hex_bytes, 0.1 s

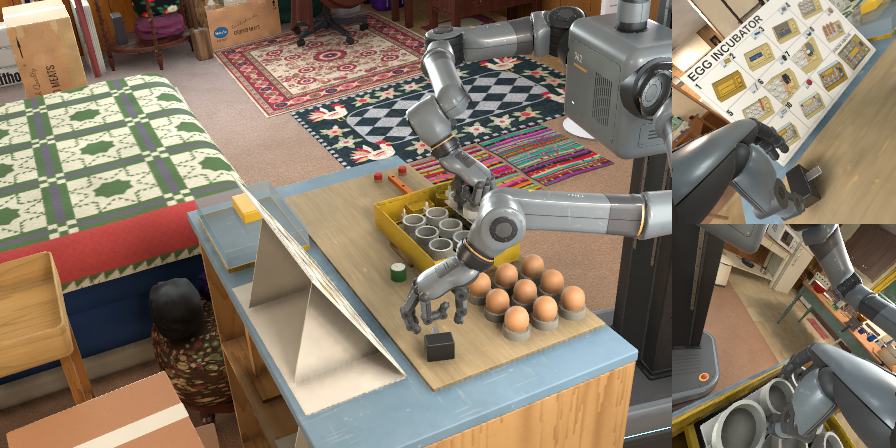R 227 826 1410, 0 100 0, 79 -1 -61, 29, tips 16 14 123, 26 73 125, 6 45 63, -14 42 57. L 104 835 1050, -1 100 -1, 99 1 11, 60, tips 17 -9 124, 27 -85 125, 6 -85 124, -13 -40 67. Base. Camera 1704, -4 51 86, 100 9 0

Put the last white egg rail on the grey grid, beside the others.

8007FE81080D8047FFDBD8008008008008008008008008008008008008008008008008008005F6800800800800800800800800800800800800800800800
